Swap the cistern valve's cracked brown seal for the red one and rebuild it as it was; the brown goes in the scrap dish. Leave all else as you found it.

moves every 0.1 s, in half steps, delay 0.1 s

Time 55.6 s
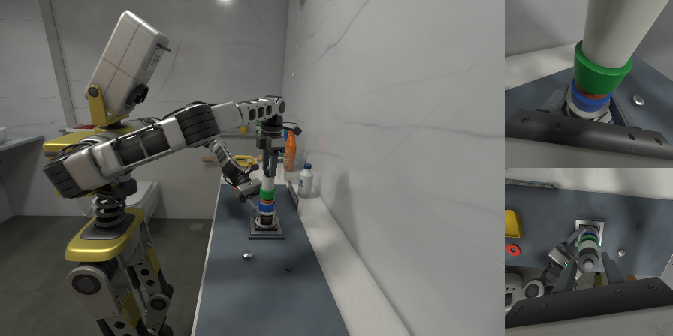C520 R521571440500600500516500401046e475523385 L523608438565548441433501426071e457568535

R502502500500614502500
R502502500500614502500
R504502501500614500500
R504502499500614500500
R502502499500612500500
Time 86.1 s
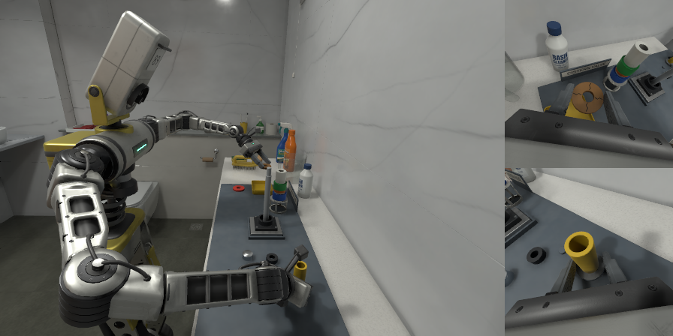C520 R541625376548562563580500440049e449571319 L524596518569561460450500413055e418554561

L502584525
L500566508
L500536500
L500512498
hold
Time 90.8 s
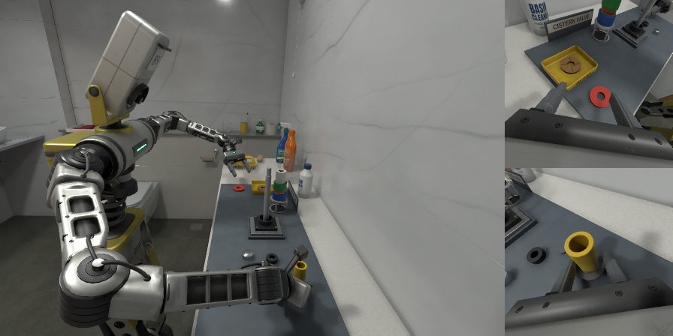C520 R541625376548562563580500440049e449571319 L491612534544562435417500444080e400552563

L461522499500530500500
L486524482500524500500
L500518482500514500500
L502510490
hold
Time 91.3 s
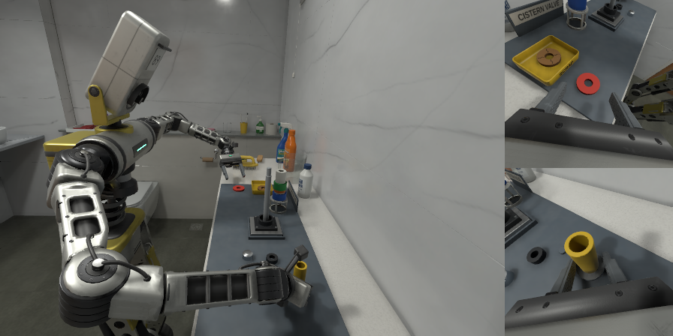C520 R541625376548562563580500440049e449571319 L488616531534562429410501457080e403554563

hold
hold
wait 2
L508512484500502502500
L516526467500504502500
L520534460
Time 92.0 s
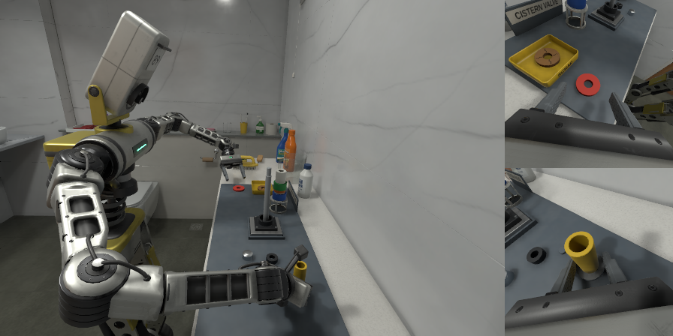C520 R541625376548562563580500440049e449571319 L489619528532562428409500458080e406555562

L520534462
L514528468
L510518478
L505508489
hold
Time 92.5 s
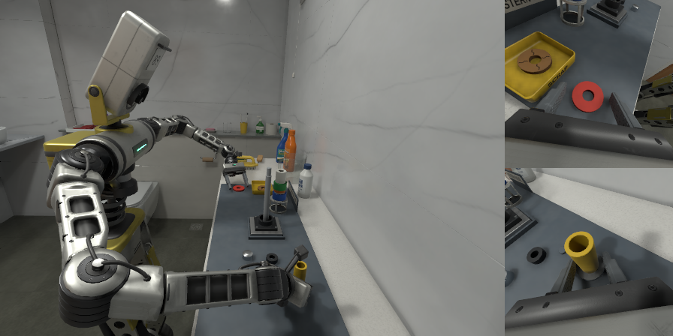C520 R541625376548562563580500440049e449571319 L493625521532562428409500459080e411558562

hold
hold
L500500500500500500465
hold
hold
hold
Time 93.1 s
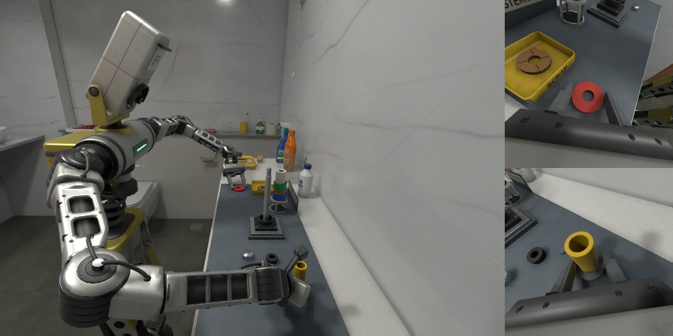C520 R541625376548562563580500440049e449571319 L493625521532562428409500459057e411558562

L502484499
L503458497500498498500
L508430485500496498500
L513414464498492500500
L520410443498490500500
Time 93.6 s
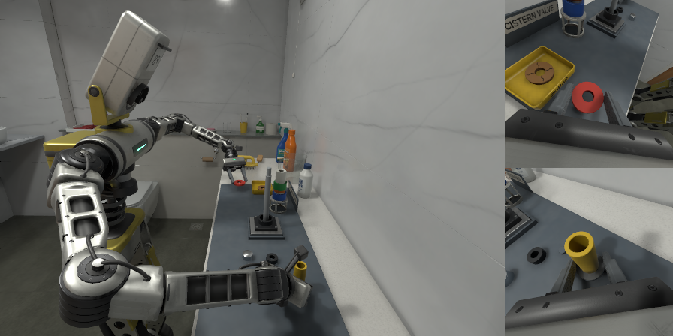C520 R541625376548562563580500440049e449571319 L494612517535562429410500456057e407555562

L526416430500490500500
L527422424500488500500
L528424422500488500500
Re498500500 L528424422498488500500e534488496
L528422420498488500500e545484495
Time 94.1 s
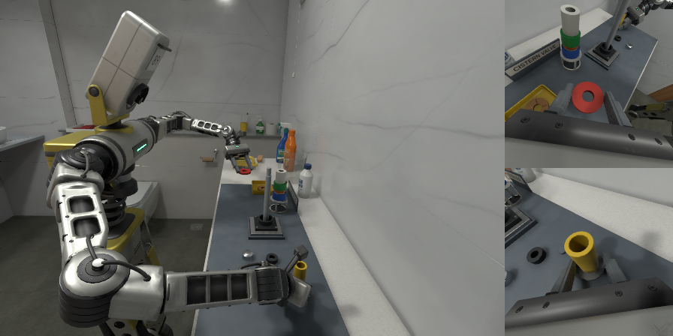C520 R541625376548562563580500440049e449571319 L501590497542562434415501447057e412553562

L528422420500488500500e550482488
L528424422500486502500
L527424424500486502500
L528424422500488500500
L528426420498488500500
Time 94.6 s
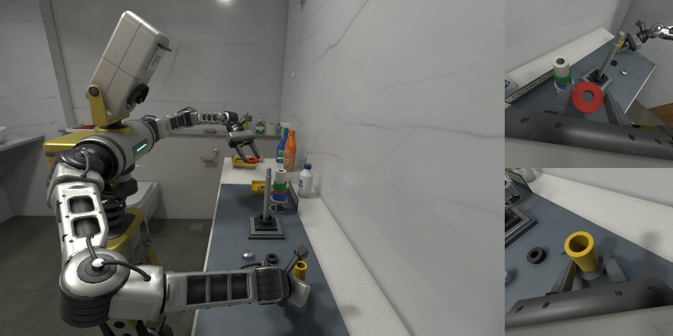C520 R541625376548562563580500440049e449571319 L509569476550562439422501437057e428547557

L529430419498486500500
L532442413498486500500e577452447
L534458405500488500500e577450439
L535476400500488500500
L536492398498488500500
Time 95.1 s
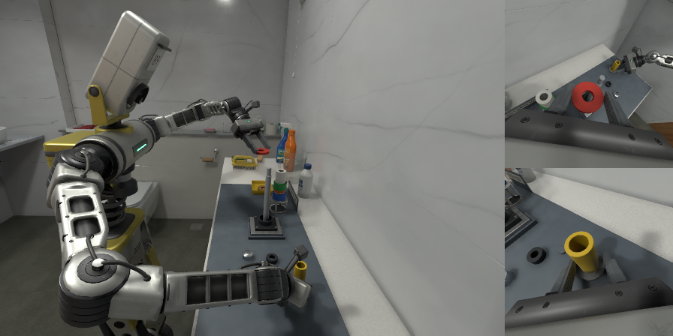C520 R541625376548562563580500440049e449571319 L517556452556562445430501429057e449535543

L530512415498490500500
L519532447
L510534476500498500500
L504520493
hold
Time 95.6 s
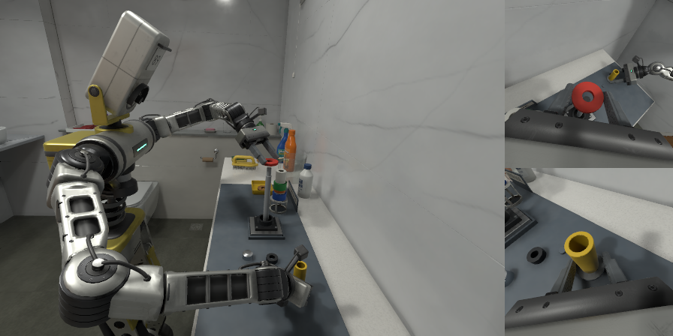C520 R541625376548562563580500440049e449571319 L522561439559561447433501426057e458535532

hold
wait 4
L502512500500500502500
L502524500
L502530500
L500530498
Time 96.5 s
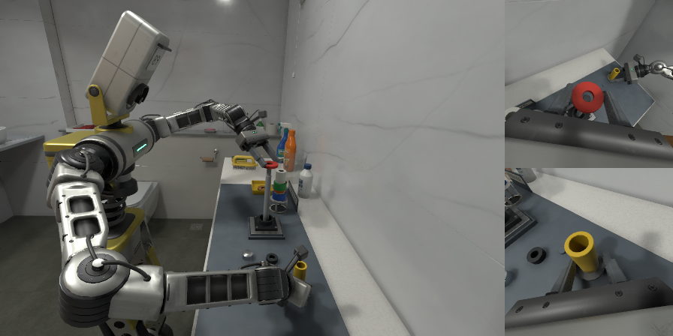C520 R541625376548562563580500440049e449571319 L522564439558562447433500426057e459537533

L500530498e502508499
L500532500e499508504
L500532500
L500534500
L500548500
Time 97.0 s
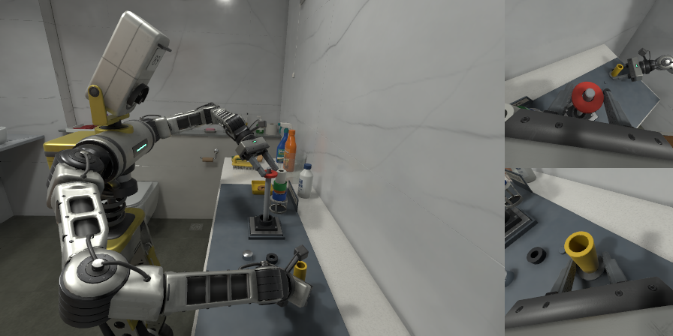C520 R541625376548562563580500440049e449572319 L522572439559561447433500426057e459540533

L500572500
L500590500
L502594500e507538496
L502596500
L502596500
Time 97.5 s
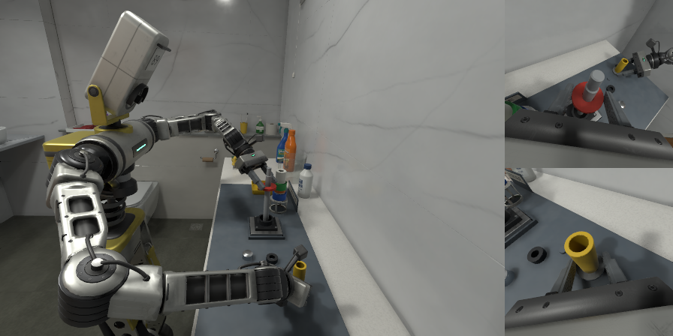C520 R540625376548562563580500440049e449572319 L522587439560560446433500426057e460549534

L500598500
L500596500
L500590500e505540489
L500580500
L500566500
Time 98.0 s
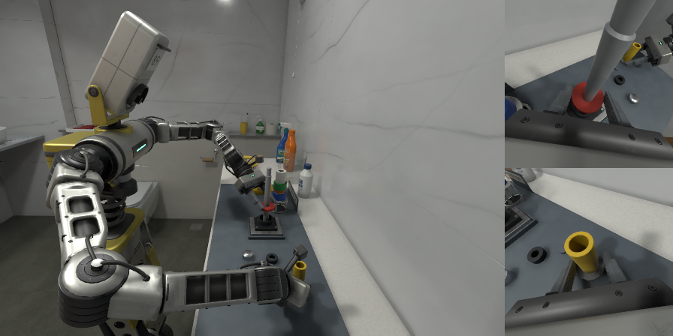C520 R540625376548562563580500440049e449572319 L522605439559560446433500426057e460560533

L500556500
L500550500
L500548500
L502538500
hold
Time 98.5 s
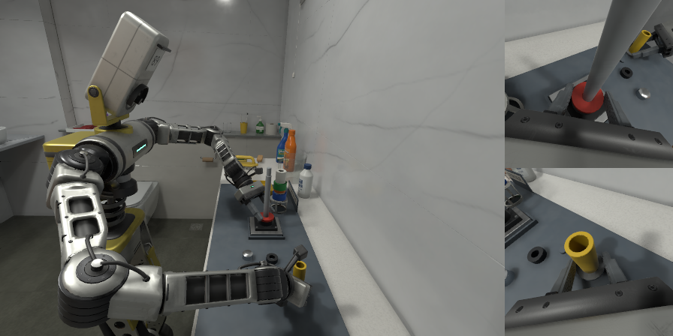C520 R540625376548562563580499440049e449572319 L522613439560559446433500426057e460565532

hold
R504482501 L500520500
R503456503 L500508500504500507523
R499428512 L500504500
R492412525
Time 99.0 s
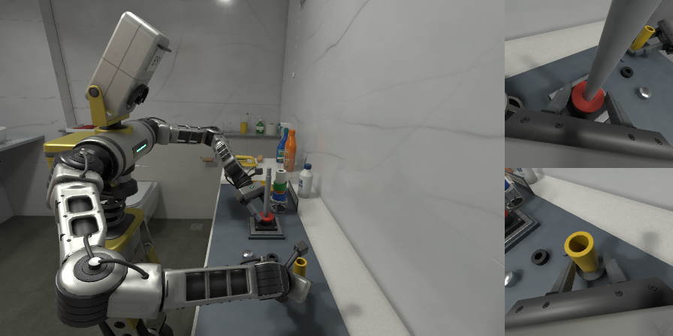C520 R540617377547562562580500440049e448568317 L522614439558562447433500426080e460564532

R487408542500502500500
R486412554
R484416562500502500500
R484416562500504500500 L497498503
R484418562e516464508 L486484515
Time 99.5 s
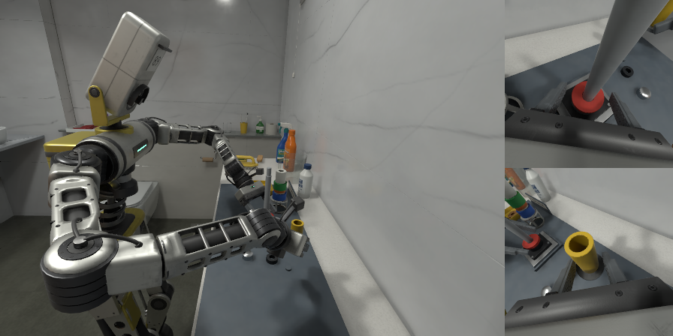C520 R537595389549562561579499438049e450558317 L522613439558562447433500426080e460563532

R484416562502502500500e520460511 L472470528
R483416562502502500500 L463458540500498500500
R483418562500504500500 L459456549498496500520e459470549
R484416562 L474464570497490497500
R484418564500502500500 L492480591495484495500
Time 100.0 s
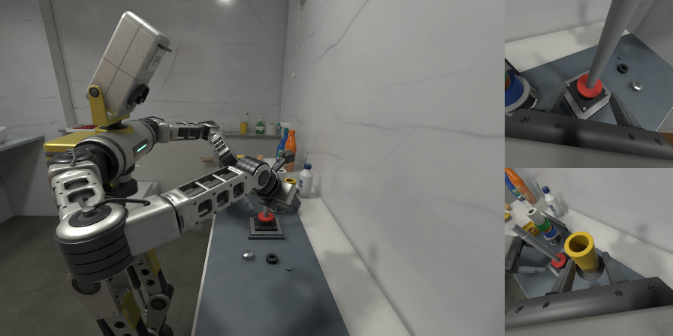C520 R532573405551562560577499436049e456548322 L514604449560561448435500424094e450557544

R481426569502502500500 L505492602496478493500
R479436577502504500500 L513496606494474492500e428502548
R477454585 L519500606494474490500
R477474593500502500500 L523504597494474490500
R476494595500502500500 L532512564496476493500
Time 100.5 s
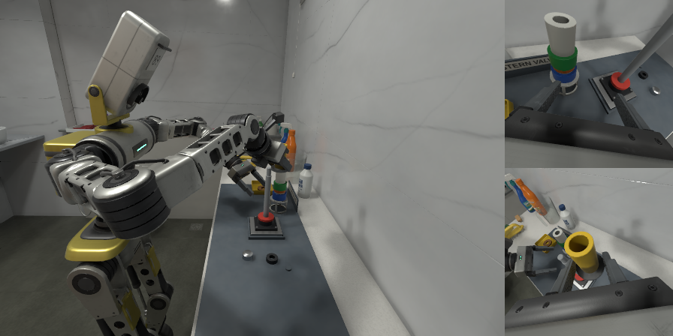C520 R526556429552562559575500434049e466539334 L517602479575553461454500411100e432559556

R476508587 L537518526498482493500
R483522558 L526512504499490496500
R493532529 L508504500
R498524510
R500510502
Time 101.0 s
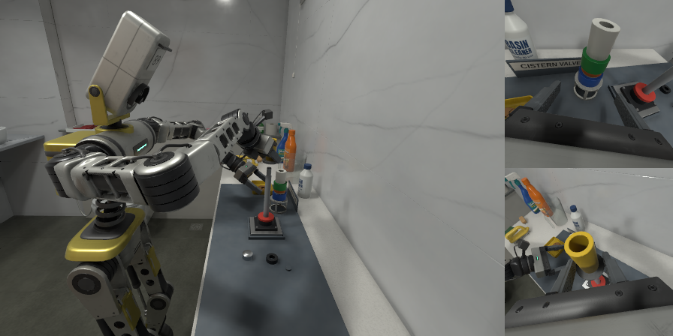C520 R522561442552562559575500433049e471539342 L522605482580550467462500407100e433562555

hold
hold
hold
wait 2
R498510500500502500500
R496522499500502498500
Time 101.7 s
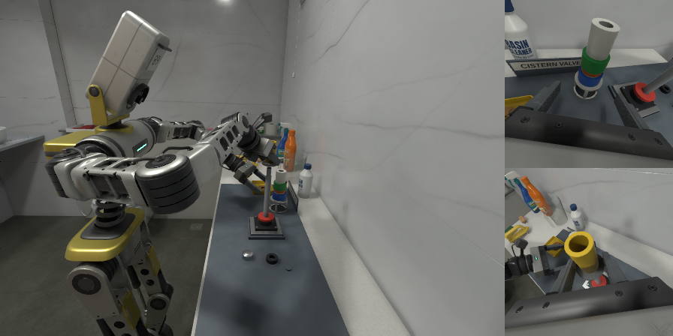C520 R522563442553562558574500433049e471539342 L522605482580550467462500407100e433562555

R499530498e498508493
R500530498
R500530500
R498530501
R500530500
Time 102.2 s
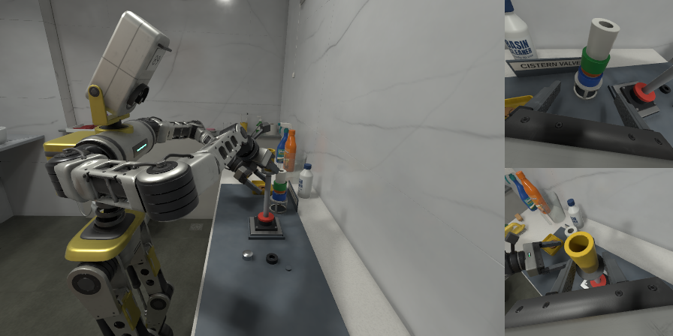C520 R522570442553561558574499433049e471542341 L522605482580550467462500407100e433562555

R500532500
R500538500
R500548500 L504502499
R500560500 L518512492
R500572500e502532499 L535522484
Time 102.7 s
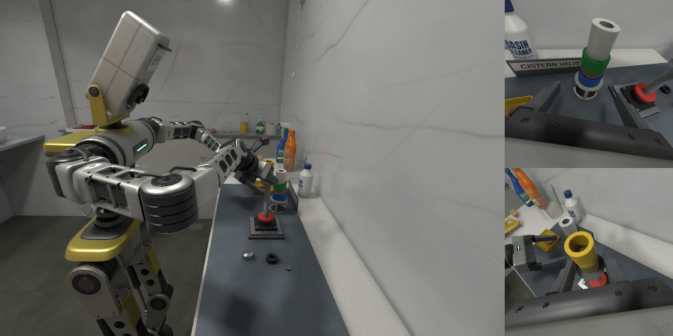C520 R522582442553561558574499433049e472549341 L523606482580550467462500407100e434563554

R500578500 L544530480
R498576500 L549532479e543518469
R498576500 L549530479e543514468
R500574500 L544526480e539512468
R500564498 L533520485
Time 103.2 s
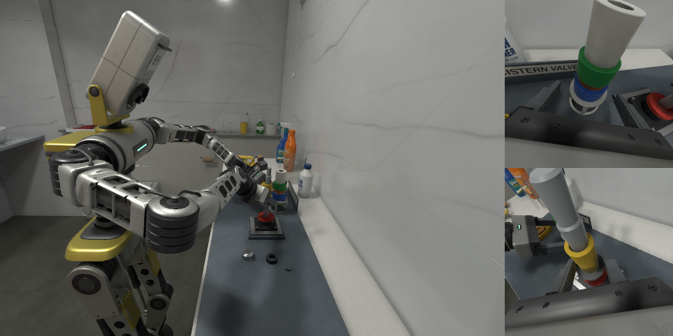C520 R522602442553561558574500433049e471560342 L536613476580550467462500407100e445567546

R500550498 L521514491
R498534500 L511506497
R498524500
R500512500 L500500500
hold
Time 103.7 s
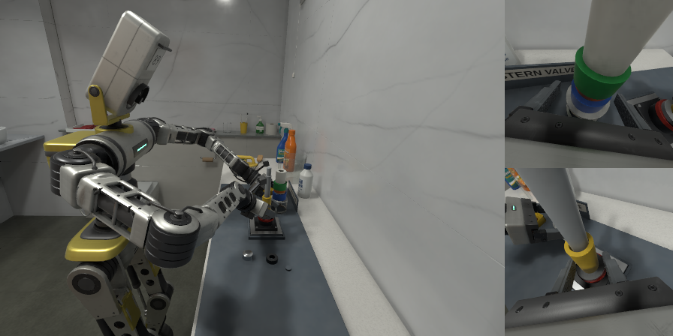C520 R522611442553561559574500433049e471566342 L539615475580550467462500407100e447568544

hold
hold
R500500500500500500500
hold
hold
hold
R500500500500500500527 L500500500500498500461
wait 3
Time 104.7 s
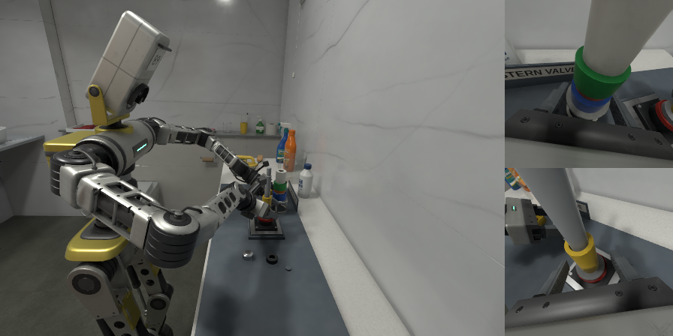C520 R522611442553561559574500433076e471566342 L539615475580550468463500407071e447568544

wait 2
R495494495
R483480479500502502500
R468466463498500501500
R458456452498496501500
R463460451495490503486 L500492500
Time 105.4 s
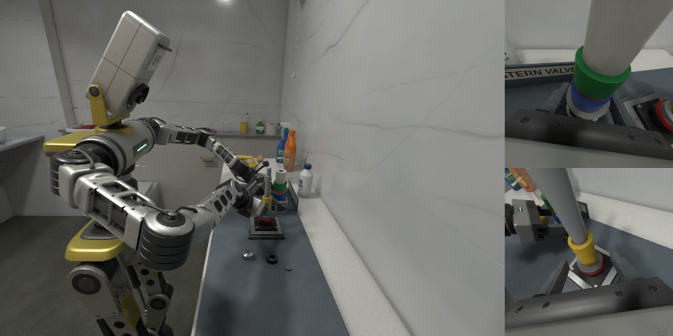C520 R517606437553562558574500433076e467562334 L539615475580550468463500407071e447568544

R479478462490480508500 L500474500
R493496471485472511500 L500450500502502499500
R504504476484470513500e501454496 L499428498
R505508479483468510500e505464505 L496412491500506500500e501472504
R505508481484468508500 L492404482500510500500e502438507
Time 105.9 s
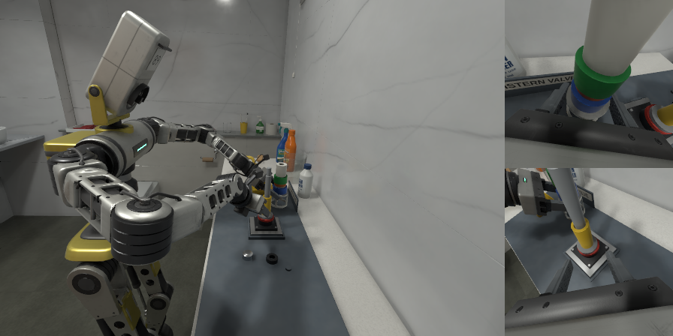C520 R514602427535572560587500450062e464550330 L539603474580550467462501408071e447562546

R503508478482468508500 L491402479500512500500e505420505
R504506476482468508500 L491396479500514500500
R503506478482466506500 L489400477500514502500
R505506479482466506500 L489398477500514500500
R506508477481468503500 L490400475498514500500e497446495
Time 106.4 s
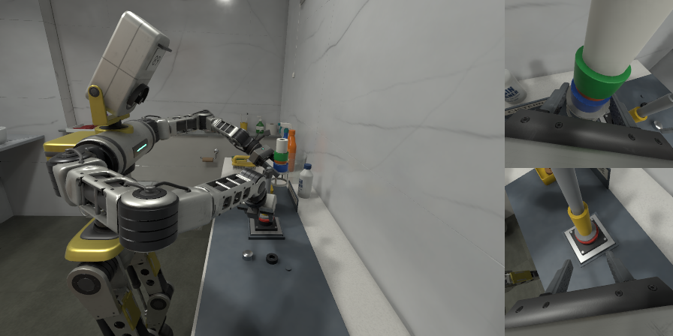C520 R515604422513583554598499478062e467550334 L536577469576550458451501413071e447544546

R506508475481468501500 L489400477498514500500
R506506475479468501500 L488402472500514500500
R506506475479468501500 L483408461500514500500
R508506475480468499500 L475424442500514500500
R509508473480468497500 L465450425500512500500
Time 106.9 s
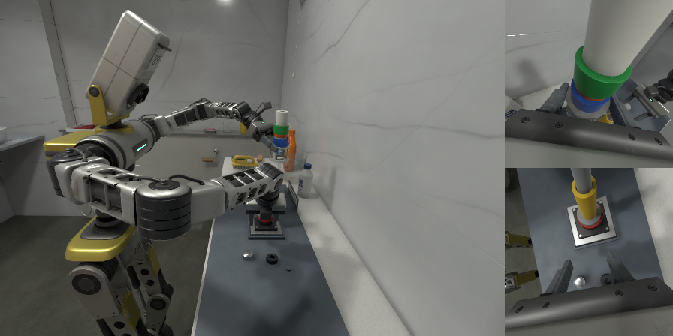C520 R517606415497592540600500508062e471548340 L532551460570550449440501420071e449533542

R509508473481470495500 L462476414500510500500e525472465
R511506474481470495500 L462496414500510500500e525478465
R511506474481468495500 L468512430500508500500e522488470
R511506474481468493500 L480528458
R513506474482468491500 L492530482
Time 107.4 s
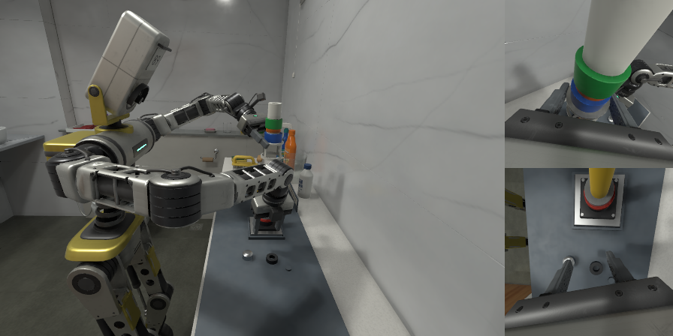C520 R520608408492597521593500537062e474546345 L523548440565550443434501425071e455529535

R513504474484468490500 L498520493
R513506474484470490500
R513508474484470490500
R512516478484472490500
R508532485490480491500e503500505
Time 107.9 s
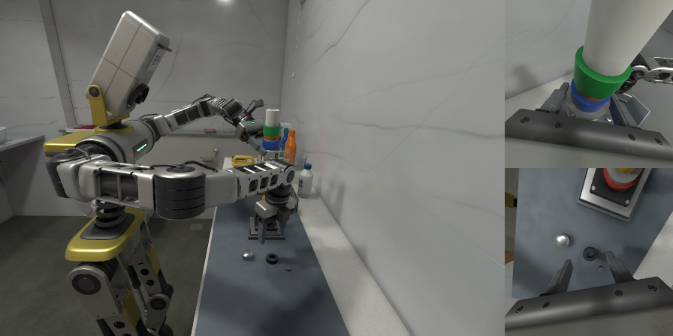C520 R523610400498600503577499564062e475545347 L523552438565550443433501425071e455530534

R504540493495490495500
R503526497499496498500
hold
hold
hold
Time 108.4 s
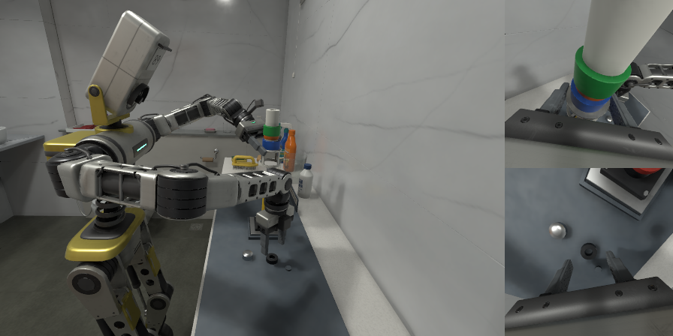C520 R524615399501600500574499568062e475546348 L523552438565550443433501425071e455530534

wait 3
L500518500498502500500
L500538502
L500558502
L498566500
L498574500e508538502
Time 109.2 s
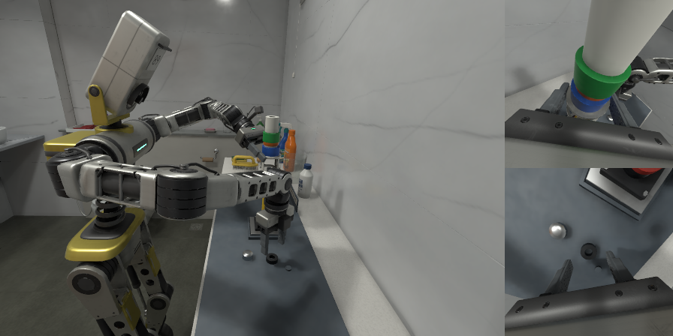C520 R524615399501600501574499568062e475546348 L523561439564550442433500426071e456536536

L500572500e505534503
L500564502e506536500
L500556502e503534503
L500546500e504532499
L500542500e502524500
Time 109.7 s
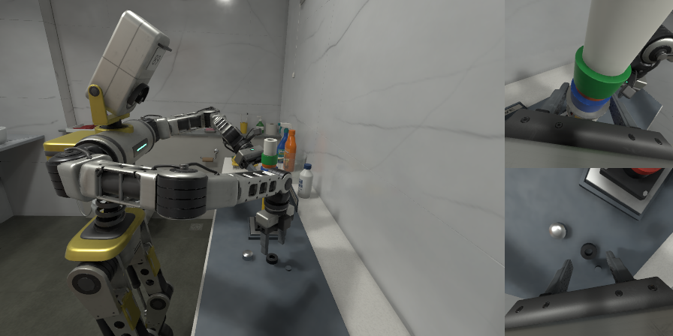C520 R524615399501600501574499568062e475546348 L523579439564550442433500426071e458545536

L498538500
L498538500
L500536500
L500538500
L500540500
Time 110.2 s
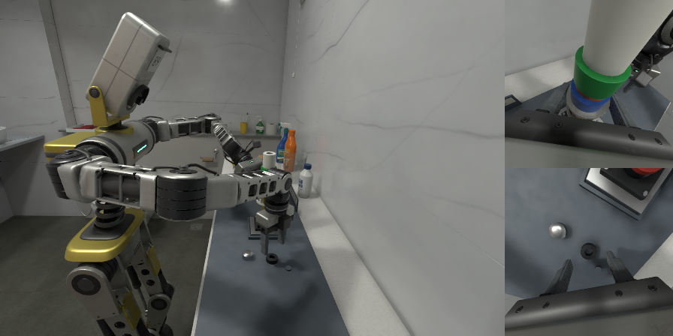C520 R524615399501600501574499568062e475547348 L523589439564550442433500426071e458552536

R500504500 L500538500
R500518500500500502500 L500538500
R500534500 L500538500
R500542500 L500538500e499522498
R498540500 L500538500e499520498
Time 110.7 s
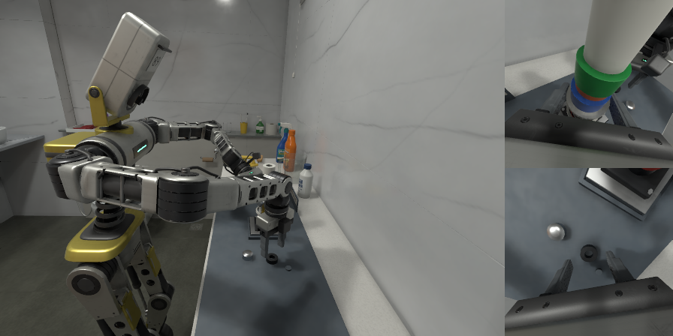C520 R524620399500600500574500568062e475549349 L523599439564550442433500426071e458560535

R498534500 L500536500e499522496
R500526500 L500532500e496526499
L500524500e499518496
R500502500 L498520501
L498514501
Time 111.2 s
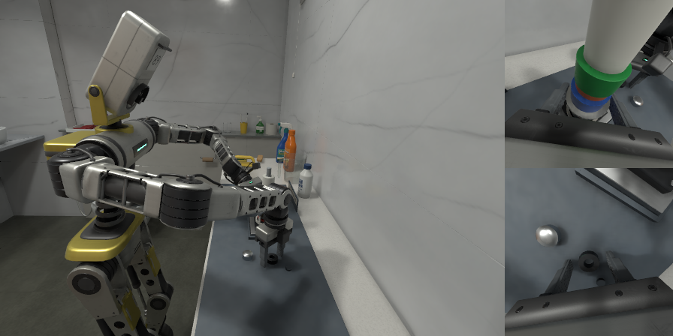C520 R524627399500600500574500568062e476552349 L523608439564550442433500426071e457565535

hold
hold
R500500500500500500462
R500500500
hold
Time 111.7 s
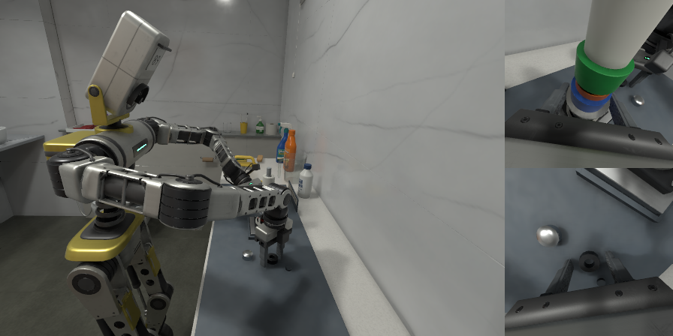C520 R524627399500600500574500568035e476552349 L523608439564549441433500426071e457565535

hold
R502496500
R500474500 L500510500
R500448502498496500500 L500512500
R500422506498488500500 L500514502
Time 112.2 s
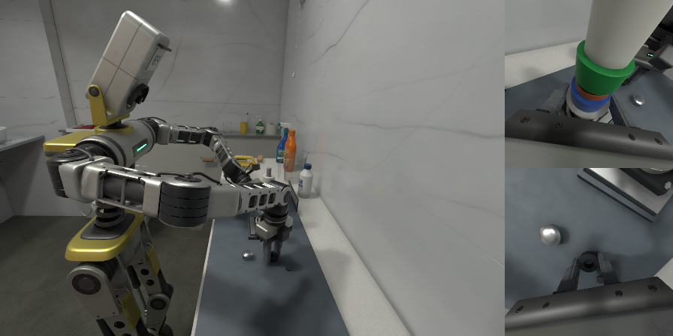C520 R524621400500600500573500568034e475549349 L523608439564549441433500426071e457566535

R500410510500478502500 L500516502
R500410515500472502500
R500418518500466502500
R501424521500464500500
R501424519500464500500
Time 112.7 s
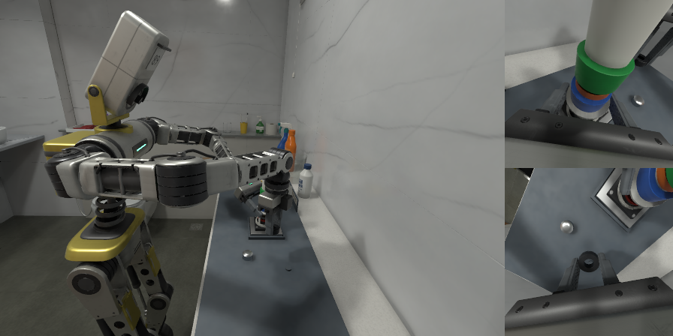C520 R523598404500600500552500585034e475539350 L523608439565548441433500426071e457566535

R500424518500464500500
R500424518500464500500
R501424519500464502500
R501424519500464502500
R500424518500466500500e498462526
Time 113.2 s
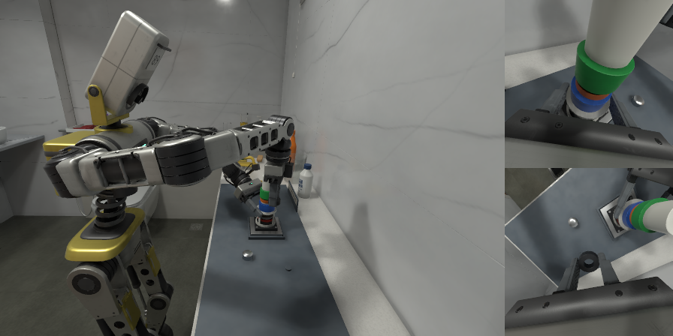C520 R523575409500600500518500598034e475531356 L523608439565548441433500426071e457566535

R500424518500466500500e495460528
R501424519500464500500
R501426521500464500500
R499432529500464500500
R498442541500464500500
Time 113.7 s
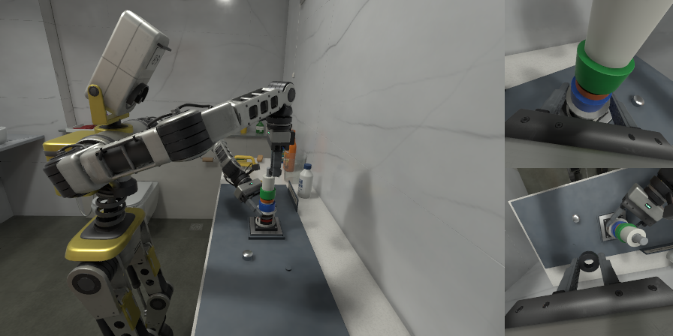C520 R522557414500600500488500599034e474522365 L523608439565548441433500426071e457566535

R499458562500464500500
R497474580500466500500
R495490594500468500500
R496504592500470500500
R498524567500480500500
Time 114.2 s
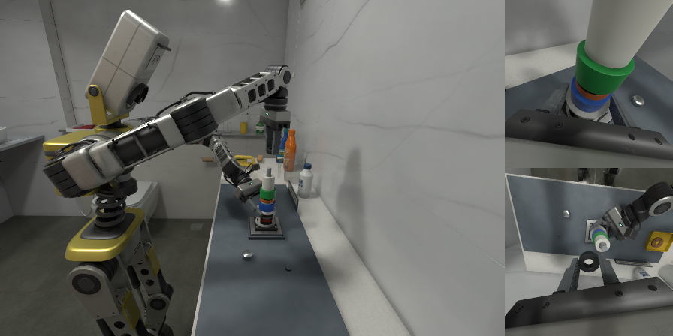C520 R521551435500600500458500591034e474520387 L523608439565548441433500426071e457566535

R501536537500490500500
R503528513500496500500
hold
hold
hold
hold
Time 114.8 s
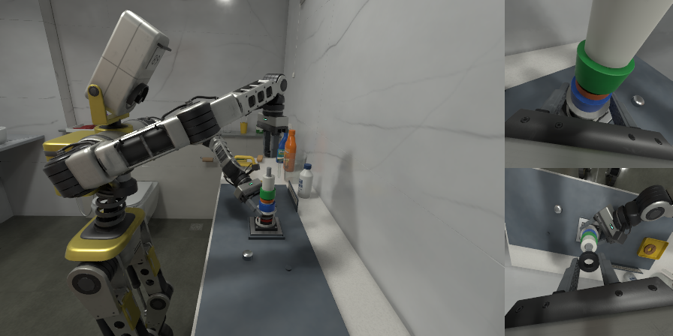C520 R520556440500600500454500589034e474522390 L523608439565548441433500426071e457566535

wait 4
R502502499
hold
hold
hold
R502512500
R502524500502500500500
R504538499
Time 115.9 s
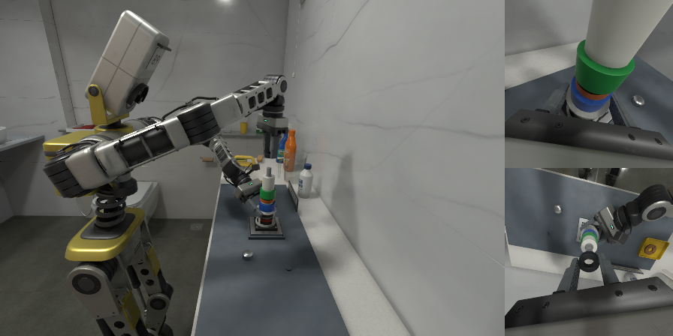C520 R521558440500600500454500589034e475523388 L523608439565548441433500426071e457566535

R504544499
R502540500
R500528500
R500524500
R502524500
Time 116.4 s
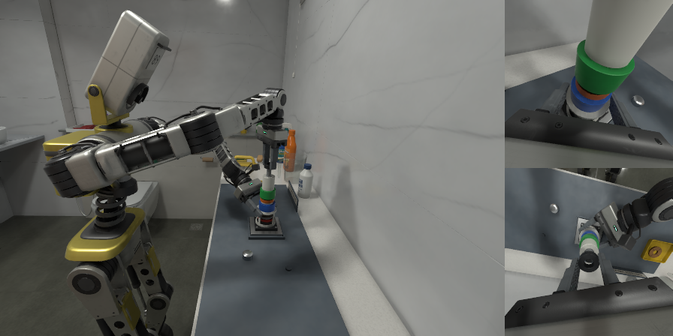C520 R521567440500600500454500589034e477527385 L523608439565548441433500426071e457566535

R502524500
R502522500
hold
R504506499
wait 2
R504506499500546500500
